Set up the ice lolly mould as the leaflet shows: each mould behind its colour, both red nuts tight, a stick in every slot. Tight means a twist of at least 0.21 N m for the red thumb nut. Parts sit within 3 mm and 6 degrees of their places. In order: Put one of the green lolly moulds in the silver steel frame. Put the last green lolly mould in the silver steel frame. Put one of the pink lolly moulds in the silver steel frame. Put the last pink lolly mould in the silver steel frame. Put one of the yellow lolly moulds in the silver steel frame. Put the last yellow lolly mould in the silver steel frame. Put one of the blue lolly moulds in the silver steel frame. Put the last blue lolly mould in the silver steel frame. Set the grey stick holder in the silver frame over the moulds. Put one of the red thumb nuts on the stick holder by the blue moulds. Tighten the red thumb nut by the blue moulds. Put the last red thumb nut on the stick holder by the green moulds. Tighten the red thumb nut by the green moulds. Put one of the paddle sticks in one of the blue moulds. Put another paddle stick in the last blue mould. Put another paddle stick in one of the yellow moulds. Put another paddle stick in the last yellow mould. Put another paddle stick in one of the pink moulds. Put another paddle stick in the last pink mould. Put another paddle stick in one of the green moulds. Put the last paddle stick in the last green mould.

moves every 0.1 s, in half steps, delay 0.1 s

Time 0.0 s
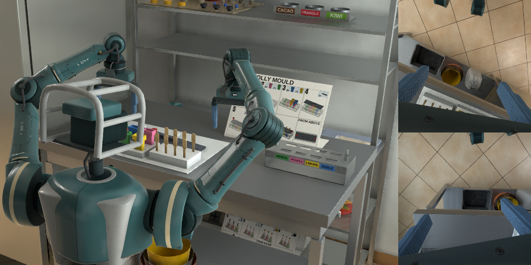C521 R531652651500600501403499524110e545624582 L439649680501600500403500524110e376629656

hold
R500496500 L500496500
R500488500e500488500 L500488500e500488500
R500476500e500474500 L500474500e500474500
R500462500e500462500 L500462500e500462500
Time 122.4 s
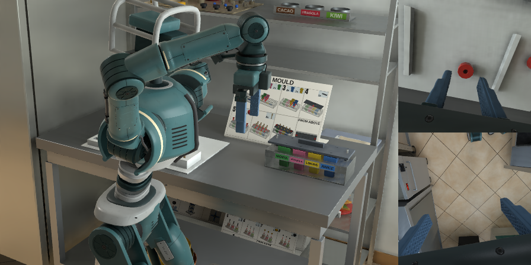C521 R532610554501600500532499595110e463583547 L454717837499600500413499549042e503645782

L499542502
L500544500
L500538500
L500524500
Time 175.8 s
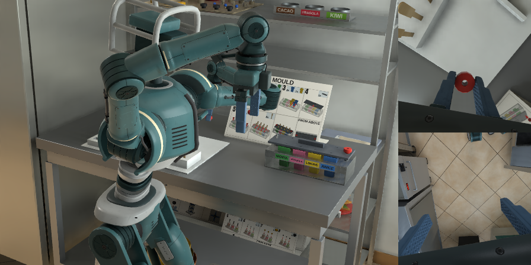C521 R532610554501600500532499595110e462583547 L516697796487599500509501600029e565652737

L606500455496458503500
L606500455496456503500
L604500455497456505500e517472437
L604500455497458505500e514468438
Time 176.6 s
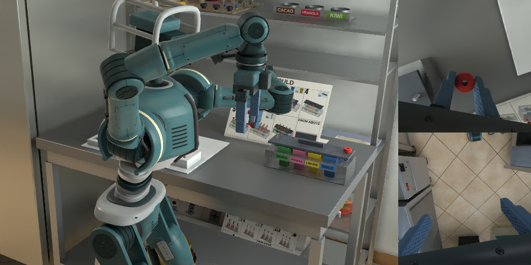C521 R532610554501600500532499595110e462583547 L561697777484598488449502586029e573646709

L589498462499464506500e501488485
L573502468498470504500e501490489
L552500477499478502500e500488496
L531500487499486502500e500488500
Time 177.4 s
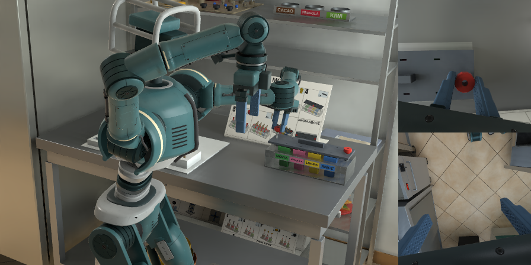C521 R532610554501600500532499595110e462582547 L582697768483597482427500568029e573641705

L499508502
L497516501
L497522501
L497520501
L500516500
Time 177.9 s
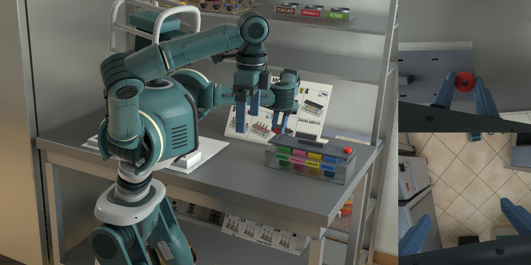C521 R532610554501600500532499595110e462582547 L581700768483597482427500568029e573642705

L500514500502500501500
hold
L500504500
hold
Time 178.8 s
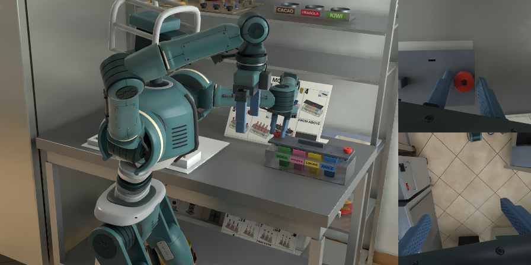C521 R532610554501600500532499595110e462582547 L581703768483597483427499568041e573644705

L500500500501500498500
L502500501505500496500
L502500501510500489500
L500500500516500486500
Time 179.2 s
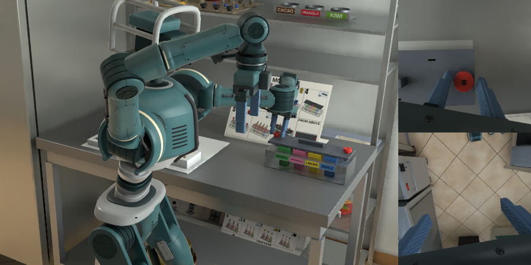C521 R532610554501600500532499595110e462582547 L581703768484597484427499568039e573644704

L500500500520500483500
L502500501517500484500
L502500501514500487500
L502500501509500491500
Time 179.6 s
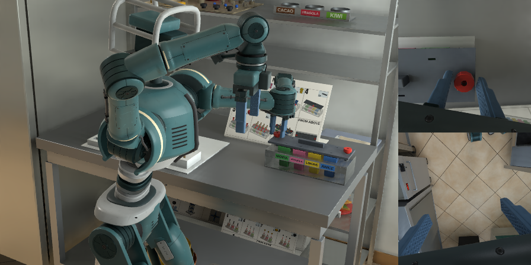C521 R532610554501600500532499595110e462582547 L581703768495600496427499568039e573644696

L500500500506500496500
hold
hold
hold
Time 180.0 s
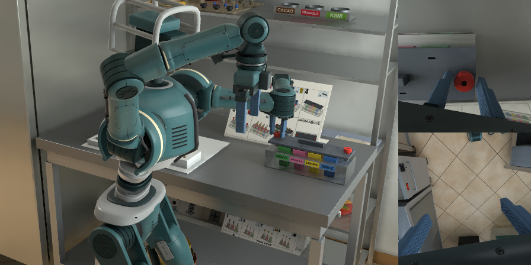C521 R532610554501600500532499595110e462582547 L581703768499600501427499568039e572644693

L500500500500492500500
L500498500500482500500
L500498500500466500500
L501498498500456500484
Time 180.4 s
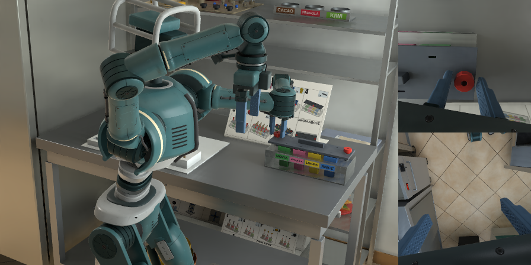C521 R532610554501600500532499595110e462582547 L581702768499600501421499562039e572644693

L500500500500470500500
L500500500500492500500
hold
hold
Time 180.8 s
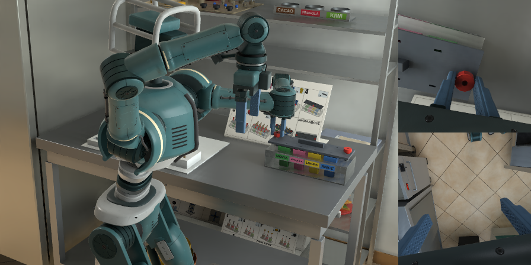C521 R532610554501600500532499595110e462582547 L581702768499600501412499547028e572643693

L500502500500546500500
L500502500500590500500
L500502500500610500500
L500504500500610500500
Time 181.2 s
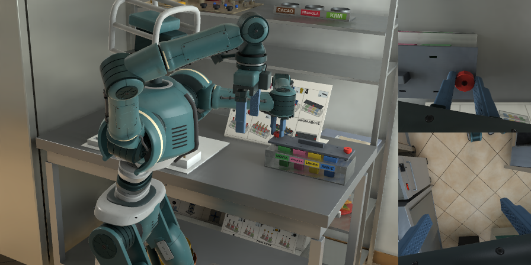C521 R532610554501600500532499595110e462582547 L581702768499600501431499572028e572644693

L500504500500612500500
L500502500500612500500
L500502500500610500500
L500502500500610500500
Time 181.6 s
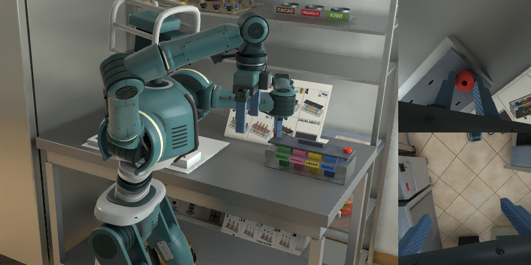C521 R532610554501600500532499595110e462582547 L582702768499600501504499600028e572644693

L499502502500612500500
L499504502500612500500
L499504502500612500500
L500504500500612500500
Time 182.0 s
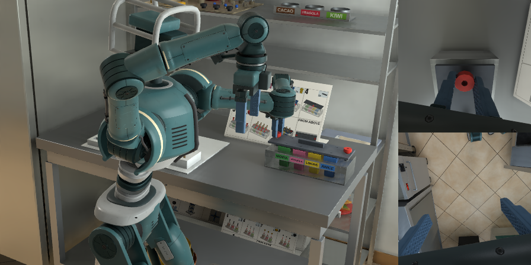C521 R532610554501600501532499595110e462582547 L581702768500600501581500559028e572644693

L500504500500612500500
L499504502500612500500
L499502502500612500500e500512504
L499502502500612500500
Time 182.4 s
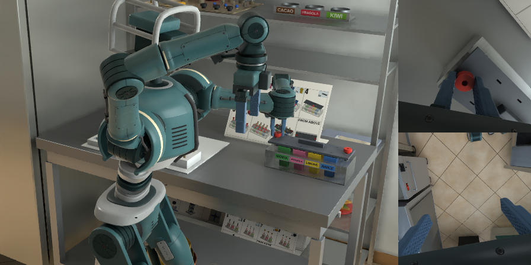C521 R532610554501600500532499595110e462582547 L581702768500600501600501492028e572645693

L499502502500612500500
L500502500500612500500
L502502501500610500500
L502502501500610500500
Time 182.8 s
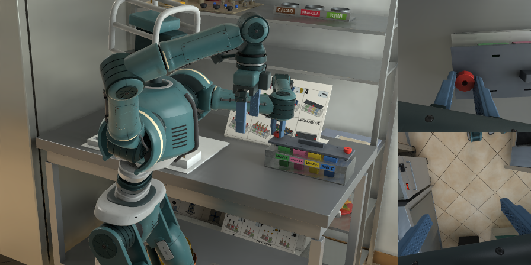C521 R532610554501600500532499595110e462582547 L581702768499600501563501423028e572647693

L502502501500612500500
L500502500500612500500
L500502500501612498500
L500502500500612500500
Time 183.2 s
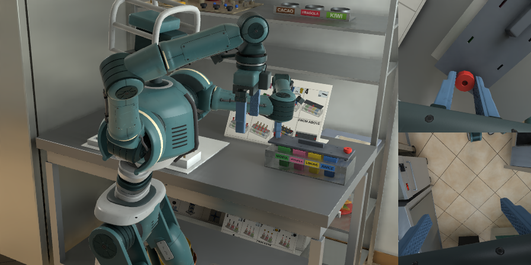C521 R532610554501600500532499595110e462582547 L581702768499600501489501401028e572648693

L500502500500612500500
L500502500500608500500
L500502500500590500500
L500502500500566500515
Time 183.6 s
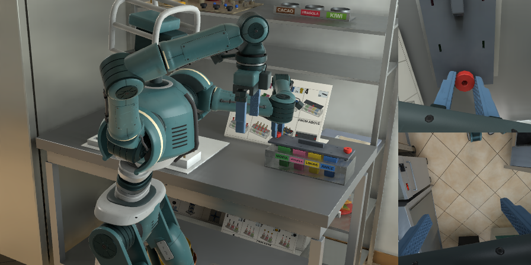C521 R532610554501600500532499595110e462582547 L581703768499600501421500439028e572649693

L500502500500536500511
hold
hold
L500500500500492500500
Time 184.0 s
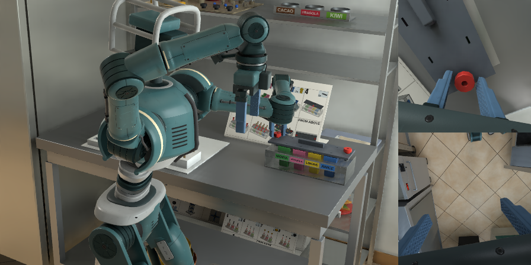C521 R532610554501600500532499595110e462582547 L581703768499600501406500466039e572650693

L500500500500454500500
L500500500500414500500
L500500500500392500500
L500500500500388500500
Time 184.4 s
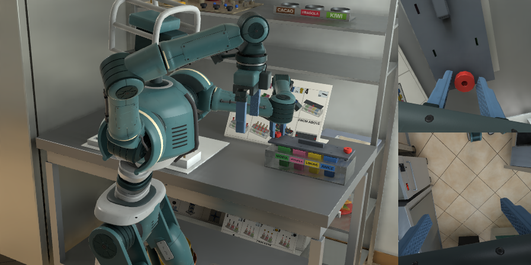C521 R532610554501600500532499595110e462582547 L581703768499600501421500439039e572649693

L500500500500388500500
L500500500500388500500
L500500500500388500500
L500500500500388500500
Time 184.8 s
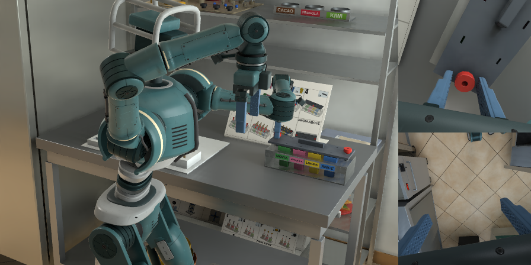C521 R532610554501600500532499595110e462582547 L581703768499600501490501401039e572647693

L500500500500390500500
L500500500500388500500e500502500
L500500500500388500500
L500500500500388500500
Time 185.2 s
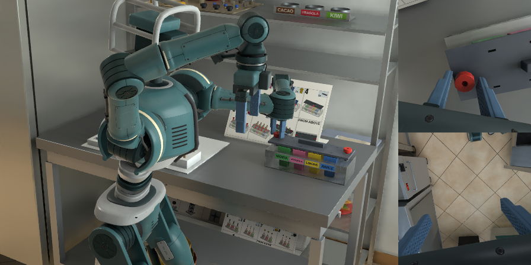C521 R532610554501600500532499595110e462582547 L581703768499600501564501424039e572646693

L500500500500388500500
L500500500500388500500
L500500500500388500500
L500500500500390500500
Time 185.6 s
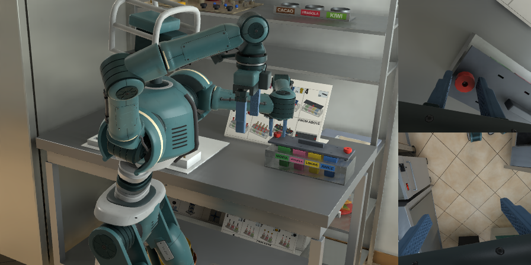C521 R532610554501600500532499595110e462583547 L581703768500600501600500494039e572646693

L500500500499390502500
L500500500499388502500
L500500500500388500500
L500500500500388500500
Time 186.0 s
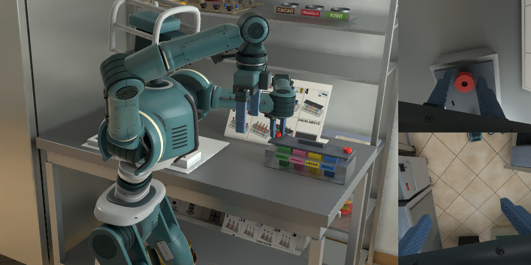C521 R532610554501600500532499595110e462583547 L581703768499600501574500567039e572645694

L500500500500388500500
L500500500500388500500
L500500500500388500500
L500500500500390500500
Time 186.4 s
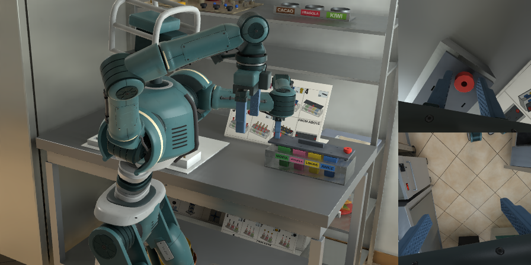C521 R532610554501600500532499595110e462583547 L581703768499600501502499600039e572644693

L500500500500388500500
L500500500500392500500
L500500500500410500500
L500500500500436500484
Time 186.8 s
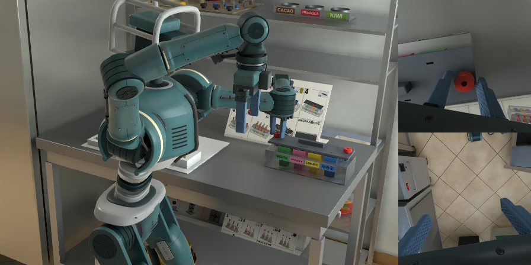C521 R532610554501600500532499595110e462583547 L581703768499600501430499571039e572643693

L500500500500468500500
hold
hold
L500500500500546500500
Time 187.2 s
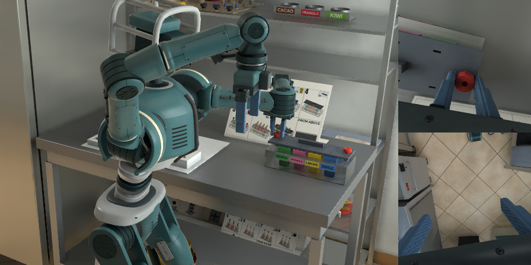C521 R532610554501600500532499595110e462583547 L581703768499600501412499548029e572643693

L500500500500590500500
L500500500500610500500
L500500500500610500500e500508500
L500500500500612500500
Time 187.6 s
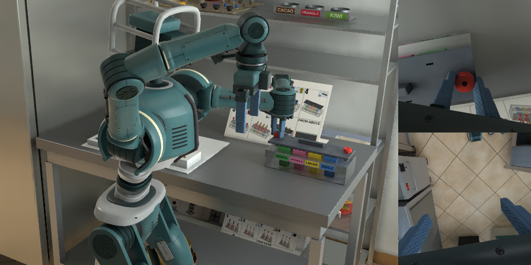C521 R532610554501600500532499595110e462583547 L581703768499600501447499585029e572643693

L500500500500612500500
L500500500500612500500
L500500500500612500500
L500500500500612500500
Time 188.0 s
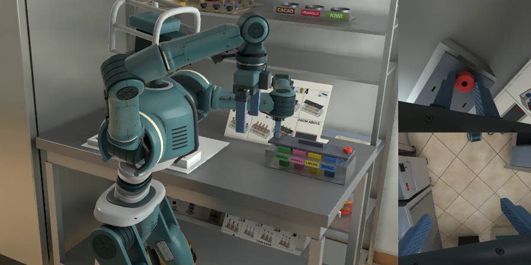C521 R532610554501600500532499595110e463583547 L581703768499600501525499597029e572644693

L500500500500612500500
L500500500500610500500
L500500500500610500500e500510504
L500500500500610500500
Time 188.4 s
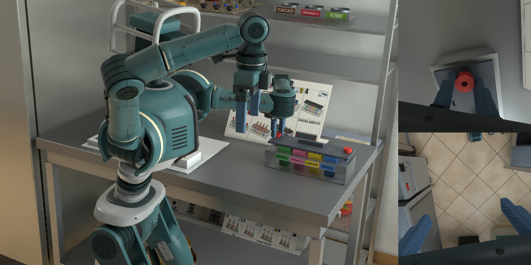C521 R532610554501600500532499595110e463583547 L581703768499600501587500550029e572644693

L500500500500612500500
L500500500500612500500
L500500500500612500500
L500500500500612500500
